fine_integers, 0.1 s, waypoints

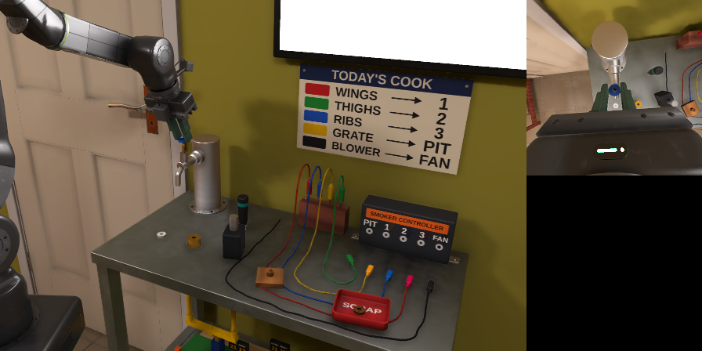R 493 -282 240, 36 -18 -91, -44 -90 0, 21. Camera -612 -515 596, 92 3 -38, 3 -100 1
49288,-28250,24046,29095,-6707,6157,2105

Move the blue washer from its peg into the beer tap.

49331,-28308,23636,29089,-6766,6194,1710
